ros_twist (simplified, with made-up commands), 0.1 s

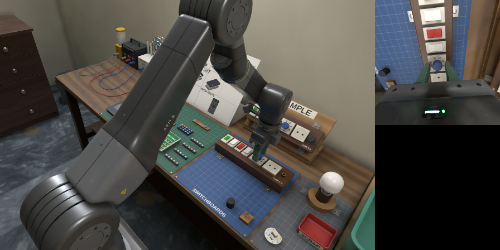R 652 -38 68, 0 0 -100, 100 1 0, 36. Base. Camera 28 -288 679, 56 54 -63, 71 -70 4

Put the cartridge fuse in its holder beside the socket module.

twist: {linear: {x: -0.004, y: -0.001, z: 0.088}, angular: {x: 0.00, y: 0.00, z: 0.00}}
gripper: {position: 0.024}
cmd_vel: {linear: {x: 0.000, y: 0.000}, angular: {z: 0.00}}
